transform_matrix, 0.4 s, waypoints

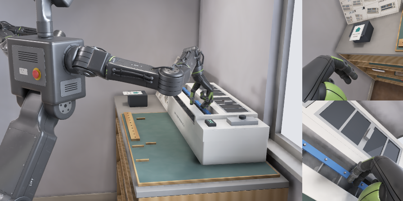R 460 -454 194, -23 21 -95, 67 -68 -31, 36, tips 15 21 125, 24 72 125, 7 73 125, -10 40 66, -21 39 59. L 410 250 249, 1 1 -100, -100 1 -1, 47, tips 15 -16 125, 24 -78 126, 6 -78 126, -10 -40 66, -21 -39 59. Base. Camera -948 -1238 639, 78 57 -26, 59 -80 1
right matrix: 0.710 0.667 -0.227 0.460 0.704 -0.677 0.215 -0.454 -0.010 -0.312 -0.950 0.194; gripper: 0.036; thumb: 0.015 0.021 0.125; index: 0.024 0.072 0.125; middle: 0.007 0.073 0.125; ring: -0.010 0.040 0.066; little: -0.021 0.039 0.059
left matrix: -0.008 -1.000 0.007 0.410 -1.000 0.008 0.005 0.250 -0.005 -0.007 -1.000 0.249; gripper: 0.047; thumb: 0.015 -0.016 0.125; index: 0.024 -0.078 0.126; middle: 0.006 -0.078 0.126; ring: -0.010 -0.040 0.066; little: -0.021 -0.039 0.059
base: 0.000 0.000 0.000

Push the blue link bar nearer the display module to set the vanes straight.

right matrix: 0.709 0.670 -0.219 0.459 0.705 -0.677 0.211 -0.453 -0.007 -0.304 -0.953 0.212; thumb: 0.015 0.022 0.124; index: 0.024 0.073 0.125; middle: 0.006 0.073 0.125; ring: -0.010 0.040 0.065; little: -0.022 0.039 0.059
left matrix: -0.008 -1.000 0.008 0.410 -1.000 0.008 0.005 0.250 -0.005 -0.008 -1.000 0.249; thumb: 0.015 -0.015 0.125; index: 0.024 -0.079 0.126; middle: 0.006 -0.079 0.126; ring: -0.009 -0.040 0.065
base: 0.000 0.000 0.001
